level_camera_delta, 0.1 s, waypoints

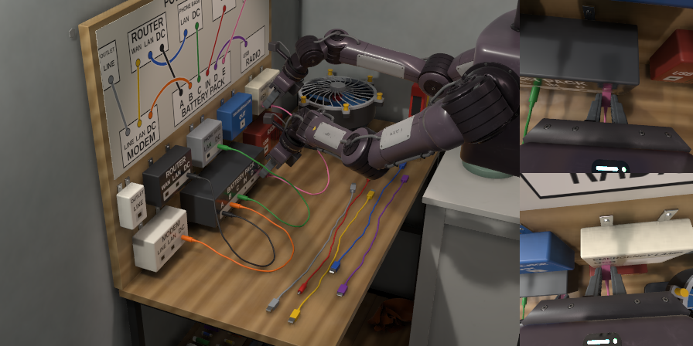R 19 885 1915, -51 82 24, 42 -1 91, 16. L 7 1020 1756, -52 82 24, 42 0 91, 16. Base. Camera 1085, 0 50 86, 100 1 0

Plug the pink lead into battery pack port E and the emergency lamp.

R500499499499499500510 L500500500500500500510 B500500500
